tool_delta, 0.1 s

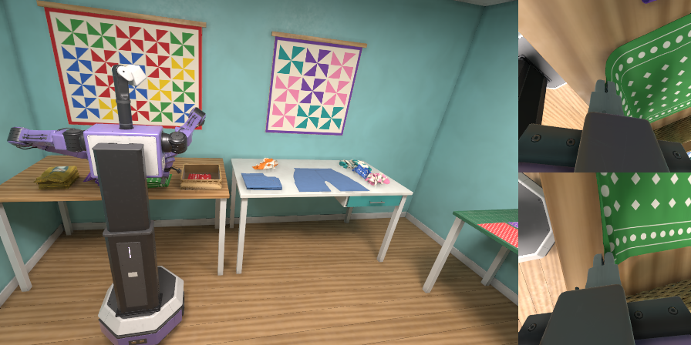R -596 803 1566, -28 93 23, -26 -31 91, 2. L -923 802 1504, 26 94 21, 34 -29 90, 2. Base. Camera 881, 4 39 92, 100 -9 0

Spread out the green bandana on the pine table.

R502527480504497519498 L507526478509492482503
